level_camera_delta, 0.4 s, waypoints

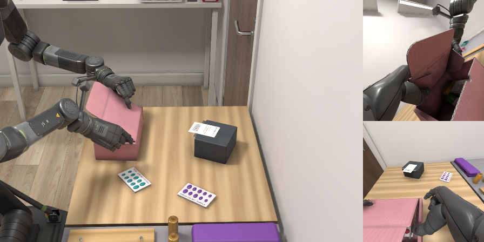R -196 901 1222, 13 78 61, 94 9 -32, 54, tips 14 0 124, 15 94 126, 6 44 75, -10 40 66, -22 39 59. L -178 900 1398, 50 68 -54, -43 73 53, 0, tips 22 -41 122, 16 -58 124, 7 -46 63, -10 -43 55, -22 -42 51. Base. Camera 1000, 0 57 83, 100 -1 0

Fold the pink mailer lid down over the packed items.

R498508499500500500501t502499500i500500500m500499499r500501500l500500500 L498505500500499492500t496472485i506530484m500500500r500500501l501501500 B500500500
